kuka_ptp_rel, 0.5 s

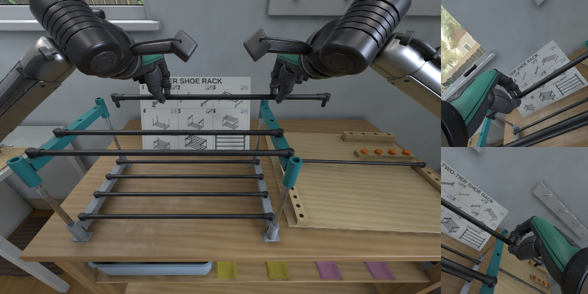R joints 87 45 -53 120 38 -91 57, 567 -128 317, 42 0 -91, 91 0 42, 6, tips 14 36 124, 24 57 126, 6 57 125, -10 42 56, -22 42 51. L joints 80 41 -45 120 34 -94 53, 568 133 317, 43 0 -90, -90 0 -43, 6, tips 15 -36 124, 24 -56 126, 6 -57 125, -10 -42 56, -22 -41 51. Torso joints 206. Base. Head 0 27. Camera 168 2 468, 80 0 -60, 0 -100 0

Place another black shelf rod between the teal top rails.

R: GRIP(0.0)
R: SET_thumb({thumb_x -1.2, thumb_y -1.3, thumb_z 0.5})
R: SET_index({index_x 0.2, index_y -1.1, index_z -1.1})
R: SET_ring({ring_x 0.4, ring_y 1.1, ring_z -0.7})
L: GRIP(0.0)
L: SET_index({index_x 0.7, index_y -1.1, index_z 0.9})
L: SET_ring({ring_x -0.9, ring_y -0.8, ring_z 0.4})
L: SET_little({little_x -0.3, little_y -1.0, little_z -1.1})
SET_base({forward 4.2, left 87.2, turn_left -0.16})
